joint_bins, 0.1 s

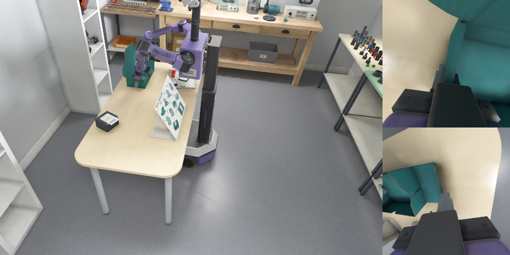R joints 87 60 78 88 -51 -81 43, 534 -295 84, -1 30 -95, 4 -95 -30, 0. L joints 112 8 35 97 -76 -43 97, 515 81 20, 25 2 -97, 4 -100 0, 13. Torso joints 708. Base. Camera -256 1954 1315, 11 -74 -66, -98 -19 6

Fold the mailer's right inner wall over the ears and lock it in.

122 126 128 123 133 134 118 0 128 128 128 129 128 128 129 10 128 128 128 128
